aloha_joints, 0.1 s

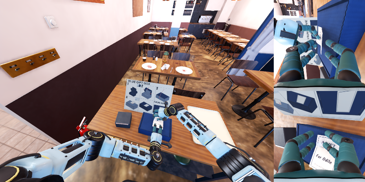R joints 41 22 -53 72 56 -59 121, 573 -68 106, 28 41 -87, 8 -91 -41, 27, tips 19 -22 131, 19 21 131, -19 17 130, -19 -21 131. L joints 39 6 -101 82 -33 -78 105, 465 -71 116, 94 -11 -34, -34 4 -94, 26, tips 19 23 130, 19 -19 131, -19 -20 131, -19 24 131. Torso joints 813. Base. Camera 133 14 741, 74 13 -66, 18 -98 0
[0.689, 0.096, -1.770, 1.425, -0.577, -1.364, 1.835, 0.24, 0.019, 0.023, 0.130, 0.019, -0.019, 0.131, -0.019, -0.020, 0.131, -0.019, 0.024, 0.131, 0.713, 0.393, -0.923, 1.261, 0.969, -1.027, 2.121, 0.24, 0.019, -0.022, 0.131, 0.019, 0.021, 0.131, -0.019, 0.017, 0.130, -0.019, -0.021, 0.131, 0.813, 0.000, 0.000, 0.000]

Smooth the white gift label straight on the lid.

[0.697, 0.147, -1.795, 1.510, -0.578, -1.406, 1.837, 0.26, 0.019, 0.023, 0.130, 0.019, -0.023, 0.131, -0.019, -0.023, 0.131, -0.019, 0.024, 0.131, 0.714, 0.370, -0.929, 1.227, 0.962, -1.008, 2.110, 0.24, 0.019, -0.022, 0.131, 0.019, 0.021, 0.131, -0.019, 0.043, 0.133, -0.019, -0.021, 0.131, 0.813, 0.000, 0.000, 0.000]
